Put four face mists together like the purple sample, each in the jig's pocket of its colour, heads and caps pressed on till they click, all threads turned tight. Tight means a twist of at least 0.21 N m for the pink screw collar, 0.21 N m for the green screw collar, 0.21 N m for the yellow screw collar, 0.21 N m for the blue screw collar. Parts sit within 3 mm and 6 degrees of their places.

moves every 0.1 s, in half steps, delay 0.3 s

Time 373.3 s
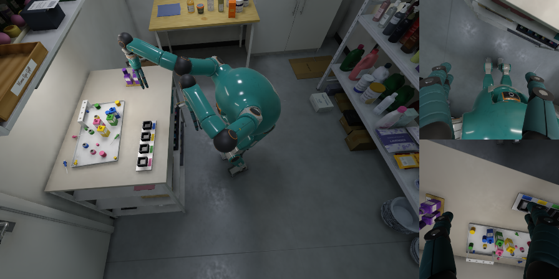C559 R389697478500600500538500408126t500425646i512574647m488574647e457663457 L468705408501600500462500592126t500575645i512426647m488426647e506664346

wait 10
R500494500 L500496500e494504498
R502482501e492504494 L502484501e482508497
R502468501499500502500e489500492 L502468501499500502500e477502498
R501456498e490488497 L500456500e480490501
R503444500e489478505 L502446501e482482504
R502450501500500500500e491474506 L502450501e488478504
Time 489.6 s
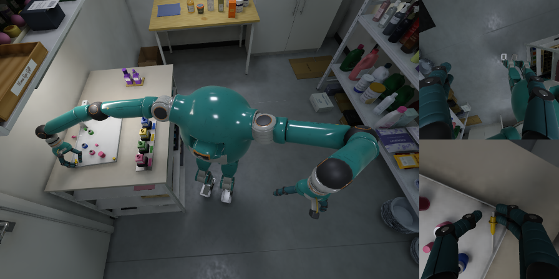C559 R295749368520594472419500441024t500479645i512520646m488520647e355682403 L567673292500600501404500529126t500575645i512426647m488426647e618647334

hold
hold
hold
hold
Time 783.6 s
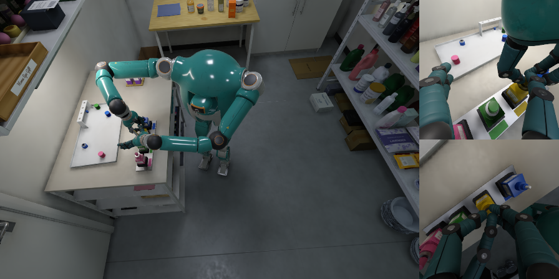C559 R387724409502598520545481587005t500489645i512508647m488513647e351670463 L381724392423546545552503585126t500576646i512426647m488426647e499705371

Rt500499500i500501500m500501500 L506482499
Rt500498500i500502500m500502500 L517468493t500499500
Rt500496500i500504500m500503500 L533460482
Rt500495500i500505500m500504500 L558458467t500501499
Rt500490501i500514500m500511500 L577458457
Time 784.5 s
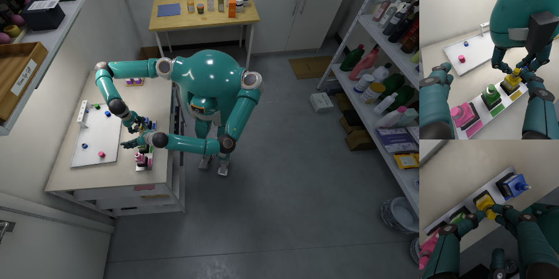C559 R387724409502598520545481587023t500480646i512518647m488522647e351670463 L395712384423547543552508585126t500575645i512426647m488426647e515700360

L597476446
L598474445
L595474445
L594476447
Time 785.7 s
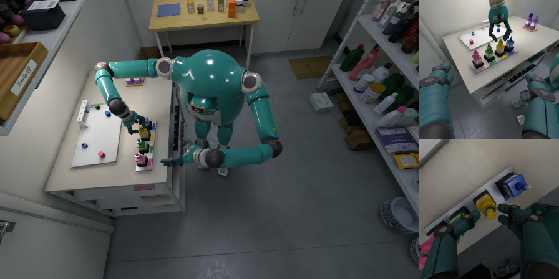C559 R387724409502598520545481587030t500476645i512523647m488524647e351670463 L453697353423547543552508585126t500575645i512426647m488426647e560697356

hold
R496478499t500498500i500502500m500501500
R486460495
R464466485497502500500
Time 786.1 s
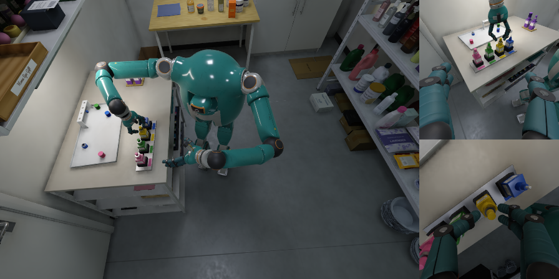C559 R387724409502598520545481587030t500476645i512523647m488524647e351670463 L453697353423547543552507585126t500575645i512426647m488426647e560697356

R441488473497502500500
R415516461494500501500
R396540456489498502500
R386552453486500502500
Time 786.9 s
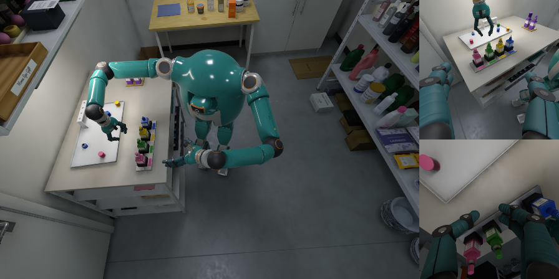C559 R356727395502599511545489589034t500474645i512525647m488525647e351672463 L453697353423547543552507585126t500575645i512426647m488426647e560697356

R402546458489500505500e506524460
R427534468492498504500
R450522477
R475510487496500502500 L502498501499500502500
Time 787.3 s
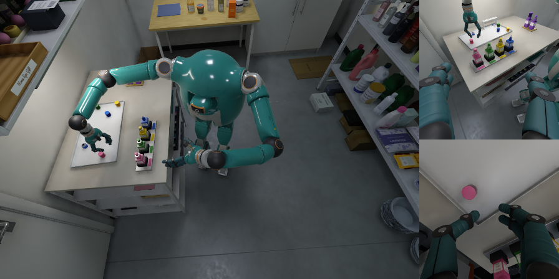C559 R331739384501600502546498589034t500474645i512525647m488525647e352679455 L453697353423548543552507585126t500575645i512426647m488426647e560697356

hold
hold
R500500500
hold
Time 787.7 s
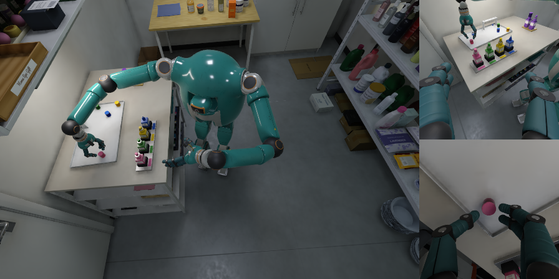C559 R326741382500600500545500589034t500474645i512525647m488525647e353681451 L453697353423547543552508585126t500575645i512426647m488426647e560698356

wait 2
R498514499
R498528496
R498532496
R498528499
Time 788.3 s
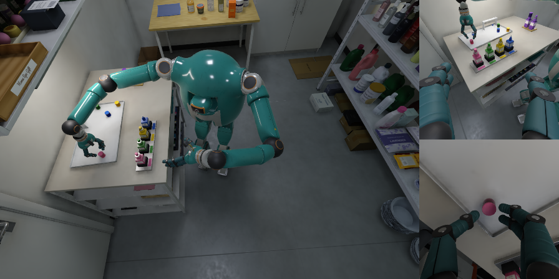C559 R326741382500600500545500589034t500474645i512525647m488525647e353682451 L453697353423547543552508585126t500575645i512426647m488426647e560698356

R500518500 L500500500
hold
hold
hold
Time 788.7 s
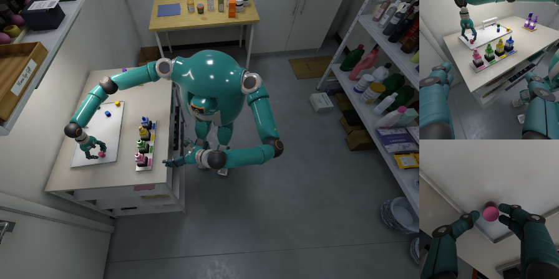C559 R326748381500600500545500589034t500474645i512525647m488525647e353684450 L453697353423547543552508585126t500575645i512426647m488426647e560698356

hold
Rt500505500i500494500m500494500
hold
Rt500505500i500494499m500494499
Rt500505500i500494499m500494499
Rt500499500i500495500m500499500
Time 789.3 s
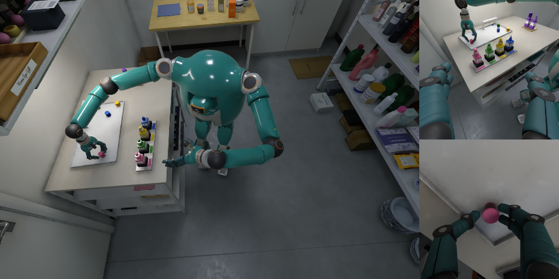C559 R326748381500600500545500589026t500478645i512521647m488521647e353684450 L453697353423547543552508585126t500575645i512426647m488426647e560698356

Rt500504498i500497499m500496498
Rt500513495i500492497m500490497
Rt500521491i500487494m500485494
Rt500522491i500485494m500484494
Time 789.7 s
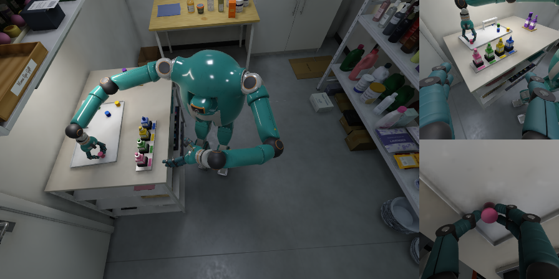C559 R326748381500600500545500589023t500479645i512518647m488518646e353684450 L453697353423547543552508585126t500575645i512426647m488426647e560698356

hold
Rt500520492
Rm500483494
hold
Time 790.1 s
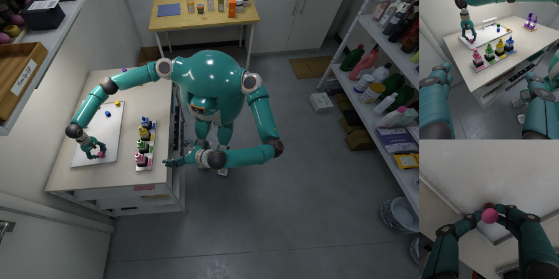C559 R326748381500600500545500589020t500481645i512517646m488518646e353684450 L453697353423547543552508585126t500575645i512426647m488426647e560698356

R504488501
R511466498500498500500
R533444492500492500500
R568436484500486500500
R597436478501480498500
R613440472501472498500
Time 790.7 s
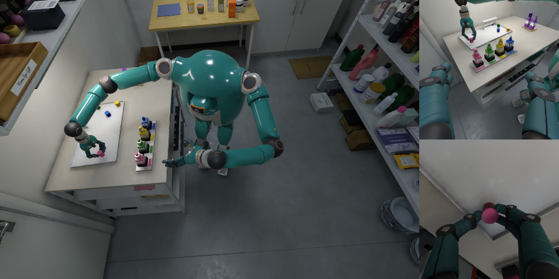C559 R331739380500600500542500591020t500481645i512517646m488518646e353682451 L453697353423547543552508585126t500575645i512426647m488426647e560698356

R620444472501468498500
R621444471501468498500e509482470
R623442472498468499500
R623442472498468499500
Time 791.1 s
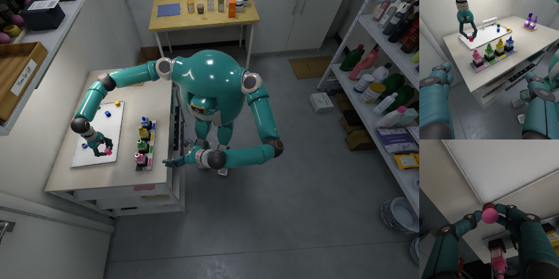C559 R356726375500600500522500598020t500481645i512517646m488518646e353678449 L453697353423547543552508585126t500575645i512426647m488426647e560698356

R613450475501472498500
R599458477501478498500
R576476483501486498500e519478459
R548496488501492498500e512478476
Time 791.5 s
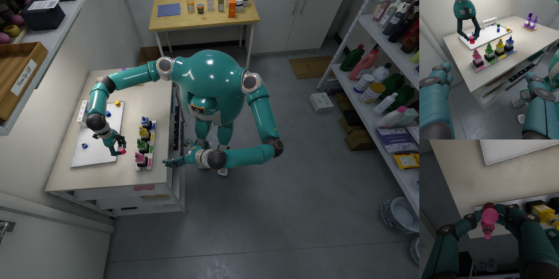C559 R381715369500600500500500600020t500481645i512517646m488518646e357675439 L453697353423547543552508585126t500575645i512426647m488426647e560698356

R525506493
hold
R502502501
hold
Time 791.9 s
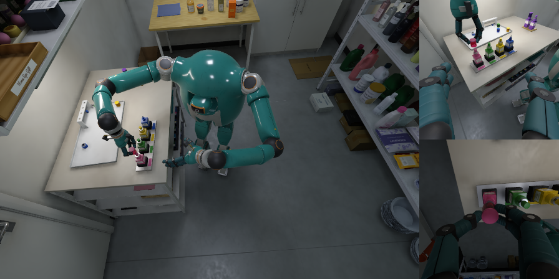C559 R390713367500600500494500600020t500481645i512517646m488518646e360672432 L453697353423547543552508585126t500575645i512426647m488426647e560698356

hold
hold
R497512500
R498524503
R498530503
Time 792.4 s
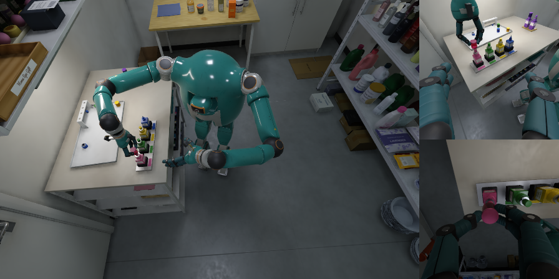C559 R391714367500600500494500600020t500481645i512517646m488518646e360672432 L453697353423547543552508585126t500575645i512426647m488426647e560698356

R500528500
R500528500
R500524500
R500514500
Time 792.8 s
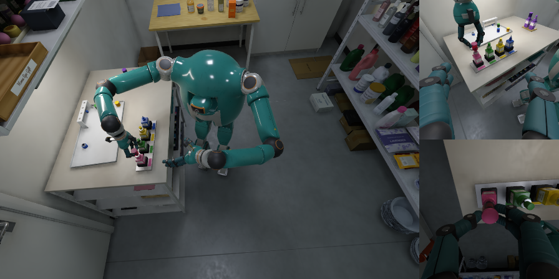C559 R390719367500600500494500600020t500481645i512517646m488518646e359675433 L453697353423547543552508585126t500575645i512426647m488426647e560698356

hold
hold
hold
R500504500t500525488i500480491m500479491
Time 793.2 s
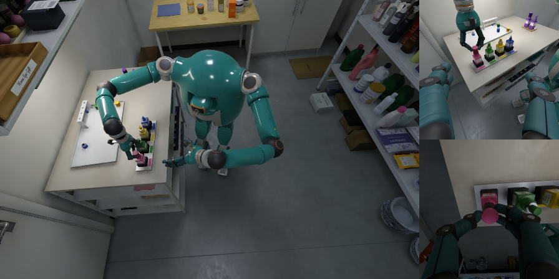C559 R390723367500600500494500600020t500481645i512517646m488518646e359676434 L453697353423547543552508585126t500575645i512426647m488426647e560698356

R500508500t500526487i500479490m500478490
R500510500t500527487i500479491m500477490
R500512500m500478491
R500516500
R499520502
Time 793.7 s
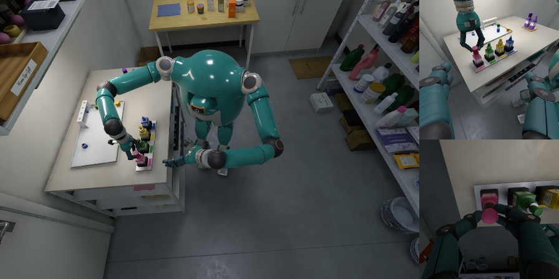C559 R390723367500600500494500600019t500481645i512516645m488517646e359676434 L453697353423547543552508585126t500575645i512426647m488426647e560698356

R499522502
R499524502
R500524500
hold
hold
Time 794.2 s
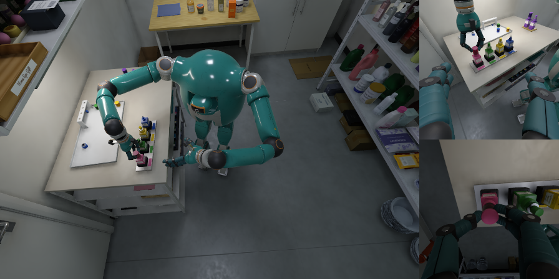C559 R390724367500600499494501600019t500481644i512516645m488517646e359677434 L453697353423547543552508585126t500575645i512426647m488426647e560698356

R499512502t500514495i500489497m500489497
R499500502t500500501i500499500m500499500
R497500500t500499500i500501500m500501500
Rt500498500i500503500m500503500
R500502500t500497499i500503500m500503500
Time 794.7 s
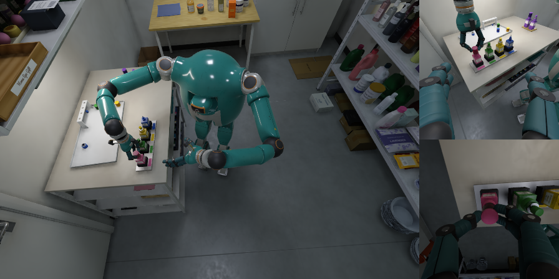C559 R390723367500600500494500600022t500479645i512517646m488518646e359677433 L453697353423547543552508585126t500575645i512426647m488426647e560698356

Ri500503500m500503500
R500500500
Rt500499500i500503500m500503500
R500496500t500499500i500503500
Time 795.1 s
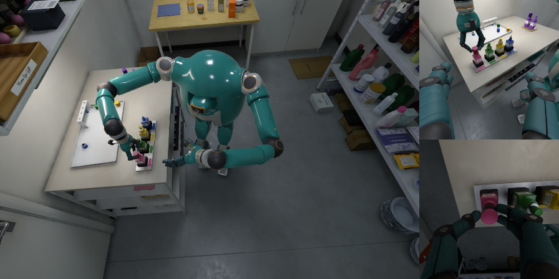C559 R390723367500600500494500600028t500476645i512521646m488522646e359677434 L453697353423547543552508585126t500575645i512426647m488426647e560698356

R498478503t500498501i500503501
R491460509
R478458524500508500500
R464468541500516500500m500501500
R446486559500526500500
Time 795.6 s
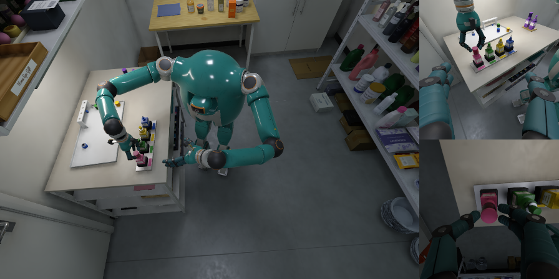C559 R390720368500600500494500600032t500475645i512524646m488524646e359674434 L453697353423547543552508585126t500575645i512426647m488426647e560698356

R431502573500536500500
R419512587501546498500e476470610
R412516592501552498500e486458617
R413516595500556500500
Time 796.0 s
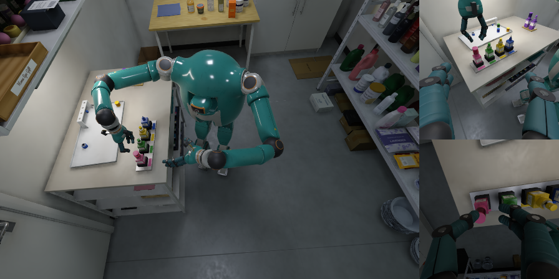C559 R380715378500600500510500600034t500474645i512525647m488525646e353670449 L453697353423547543552508585126t500575645i512426647m488426647e560698356

R412516597502560501500
R413516595502562501500
R411516594500564500500
R411516594500566500500
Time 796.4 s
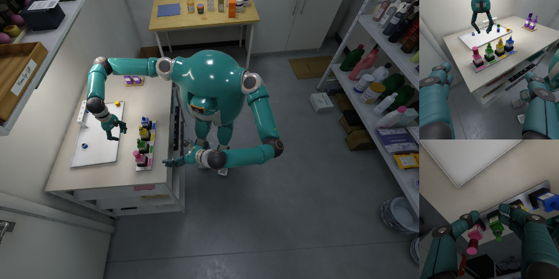C559 R362718398500600499548500588034t500474645i512525647m488525646e352660475 L453697353423547543552508585126t500575645i512426647m488426647e560698356

R411516594501566498500
R410516596501568498500
R413514595502566501500
R412514597502566501500
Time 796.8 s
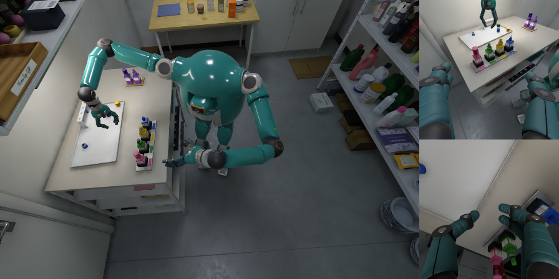C559 R342721419500600500584500555034t500474645i512525647m488525646e359648492 L453697353423547543552508585126t500575645i512426647m488426647e560698356

R412516597502564501500
R413516595502562501500
R411516598502560501500
R412516597499556502500
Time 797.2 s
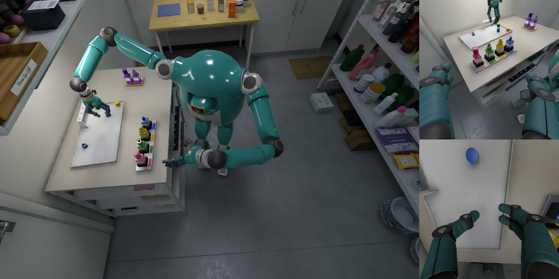C559 R323724440500600500600500507034t500474645i512525647m488525646e363642498 L453697353423547543552508585126t500575645i512426647m488426647e560698356

R414516594499552502500
R419514587502544501500
R428514577502536501500
R447510558502524501500
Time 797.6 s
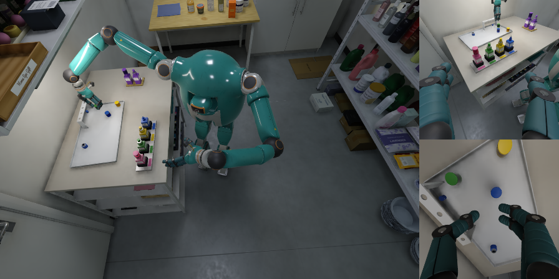C559 R301728463500600499591500459034t500474645i512525647m488525646e362644497 L453697353423547543552508585126t500575645i512426647m488426647e560698356

R464506541502516501500
R483502520
hold
R500500500
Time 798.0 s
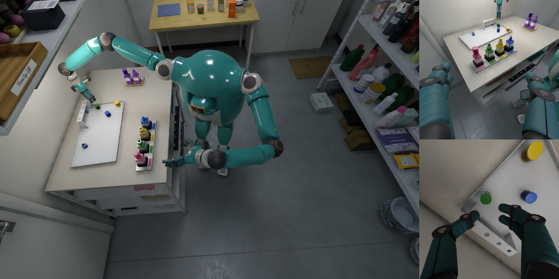C559 R289730476500600500581500441034t500474645i512525647m488525646e358651494 L453697353423547543552508585126t500575645i512426647m488426647e560698356

hold
hold
R506520499500510500500
R510542497500522500500
R512558496500524500500
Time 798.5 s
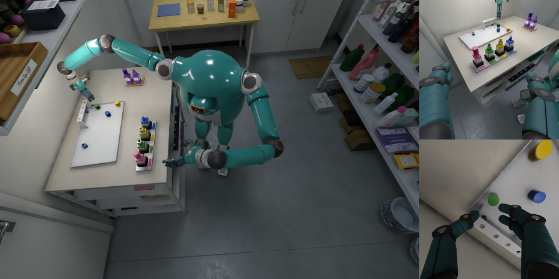C559 R289731477500600500580500440034t500474645i512525647m488525646e358651494 L453697353423547543552508585126t500575645i512426647m488426647e560698356

R511564498500520500500
R507556497500512500500
R502542501
R500524500
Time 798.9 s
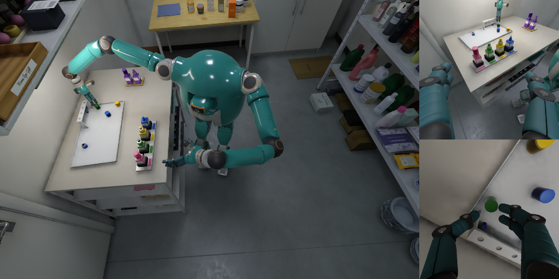C559 R291742476500600500570500429034t500474645i512525647m488525646e357654493 L453697353423547543552508585126t500575645i512426647m488426647e560698356

hold
hold
hold
R500500500t500505500i500495500m500496500
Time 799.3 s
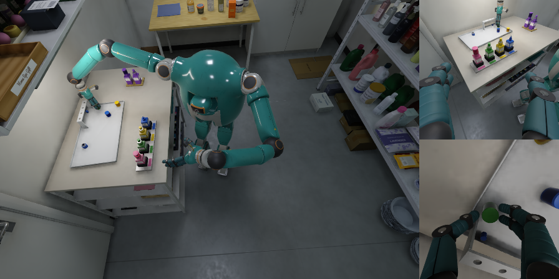C559 R291748476500600500569500427034t500474645i512525647m488525646e356656492 L453697353423547543552508585126t500575645i512426647m488426647e560698356

hold
Rt500505500i500495500m500496500
Rt500505500i500495500m500496500
Rt500502500i500495500m500496500
Ri500499499m500499500
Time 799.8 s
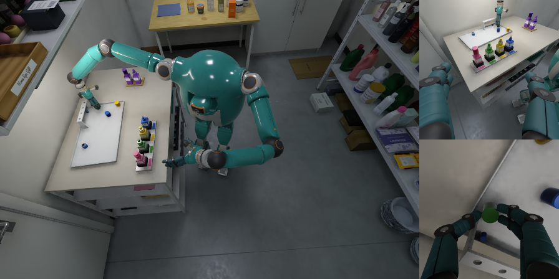C559 R291748476500600500569500427025t500479646i512520647m488521646e356656492 L453697353423547543552508585126t500575645i512426647m488426647e560698356

Rt500509496i500494497m500495498
Rt500518493i500488495m500489496
Rt500522490i500484494m500485494
Rt500520491i500484494
Ri500483494m500484494
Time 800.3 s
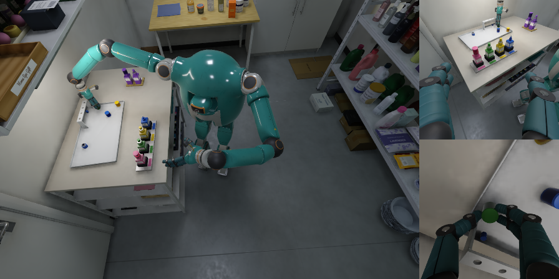C559 R291748476500600500569500427021t500481645i512518646m488520646e356656492 L453697353423547543552508585126t500575645i512426647m488426647e560698356

Rt500519492
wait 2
R505480496
R514460488500496500500
R531452470500488500500
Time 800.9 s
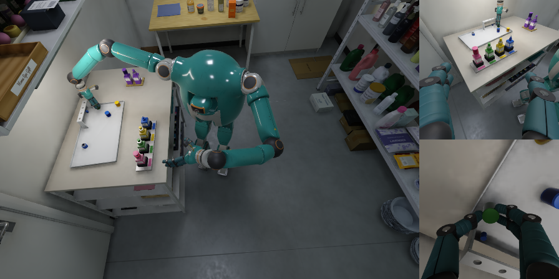C559 R291748476500600500569500427020t500482645i512518646m488519646e356656492 L453697353423547543552508585126t500575645i512426647m488426647e560698356

R554458452500478500500
R572464433498466499500
R586468421498456499500e527462524
R591470417501452498500
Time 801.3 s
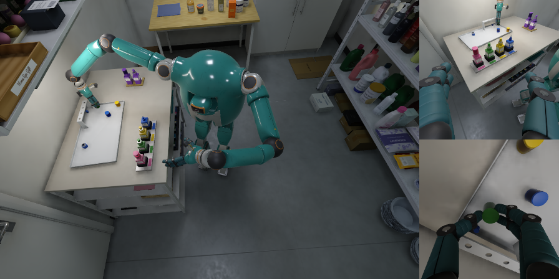C559 R300738468499600500577501436020t500482645i512518646m488519646e360648495 L453697353423547543552508585126t500575645i512426647m488426647e560698356

R593470414501448498500
R595472415500444497500
R595472415498440499500
R593472417498440499500
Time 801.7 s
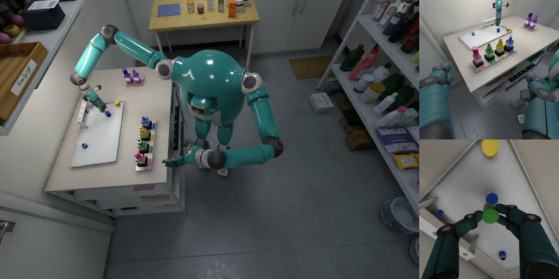C559 R320731450499600501595501470020t500482645i512518646m488519646e365641499 L453697353423547543552508585126t500575645i512426647m488426647e560698356

R593472414498438499500
R593472414500436497500
R593472414500436497500
R592472418500440500500
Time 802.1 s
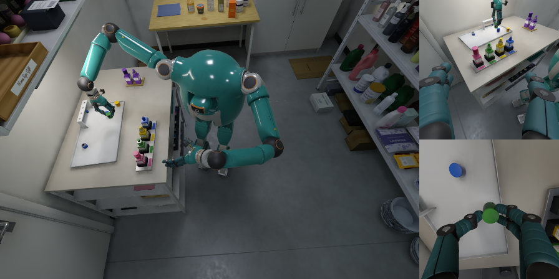C559 R338726434499600500600501510020t500482645i512518646m488519646e365641499 L453697353423547543552508585126t500575645i512426647m488426647e560698356

R595470415500440500500
R593472417500444497500
R593472417500446497500
R592472416500450500500e471564396
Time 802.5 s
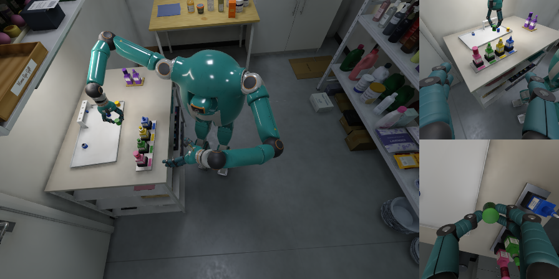C559 R358719416499600500584501554020t500482645i512518646m488519646e357650490 L453697353423547543552508585126t500575645i512426647m488426647e560698356

R591474417500454500500
R580480429500462500500
R565488443498472499500
R544502462498484499500
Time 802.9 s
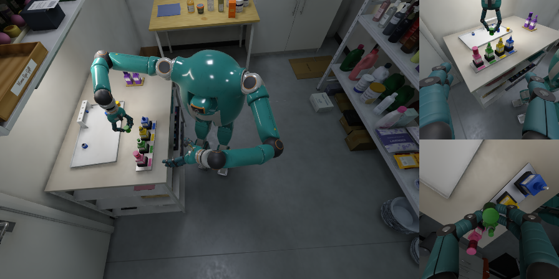C559 R378713398500600500558500582020t500482645i512518646m488519646e351664467 L453697353423547543552508585126t500575645i512426647m488426647e560698356

R525514479500492500500
R511512491
hold
hold
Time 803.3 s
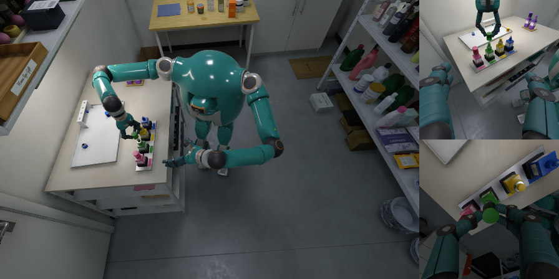C559 R389713389500600500545500589020t500482645i512518646m488519646e353669452 L453697353423547543552508585126t500575645i512426647m488426647e560698356

R500500500
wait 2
R498512499
R498524499
R500530500
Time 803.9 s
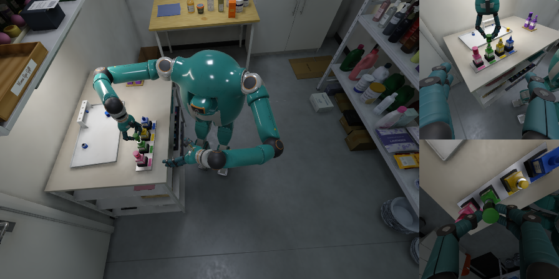C559 R389714389500600500545500589020t500482645i512518646m488519646e353670452 L453697353423547543552508585126t500575645i512426647m488426647e560698356

R500530500
R500528500
R500524500
R499514502
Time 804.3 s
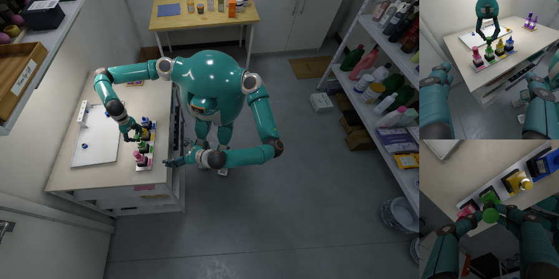C559 R389719388500600500545500589020t500482645i512518646m488519646e352672452 L453697353423547543552508585126t500575645i512426647m488426647e560698356

hold
R500500500
hold
Rt500522490i500481492m500481492
